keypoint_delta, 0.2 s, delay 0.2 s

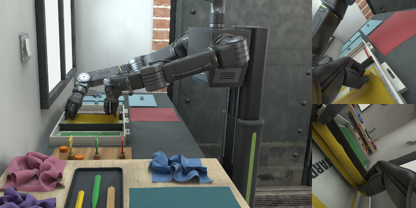R -369 455 1492, -28 92 -28, 14 -24 -96, 0, tips 14 29 104, 17 40 105, 4 39 106, -10 39 102, -23 40 92. L -183 451 1526, -1 100 2, 22 2 -97, 0, tips 16 -40 102, 17 -52 104, 4 -41 107, -11 -41 103, -23 -43 92. Base. Camera 501, 1 25 97, 100 -3 0

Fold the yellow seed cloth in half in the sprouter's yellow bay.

R496512522502496482503493483t500514496i500490496m499495498r500500500l500500500 L499512519501500499501500499t498493497i501503499m500507496r500500500l500499500 B500500500
